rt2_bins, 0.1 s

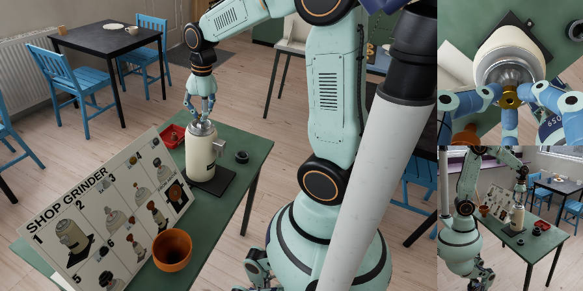R 381 -107 275, -1 -1 -100, -97 -23 1, 17, tips 0 -17 145, 14 8 145, -14 8 145. Base. Camera 35 508 742, 32 -70 -64, -89 -46 6

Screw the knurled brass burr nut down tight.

0 128 128 128 128 128 106 252 128 128 128 128 128 128 128 128 128 128 128 128
